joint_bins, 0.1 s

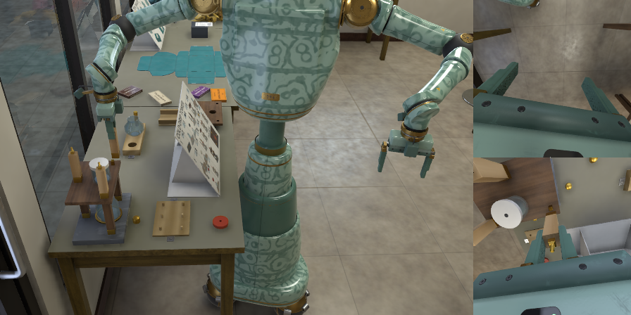R joints 11 69 -19 100 101 -105 -57, 355 -473 298, -1 0 -100, -96 -28 1, 23. L joints 25 77 -46 112 98 -90 58, 330 420 292, 0 0 -100, 0 100 0, 110. Torso joints 570. Base. Camera 1439 136 1051, -80 -15 -58, -20 98 3

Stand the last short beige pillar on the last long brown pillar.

129 127 128 126 128 128 127 0 128 128 128 128 128 128 128 255 128 128 128 128
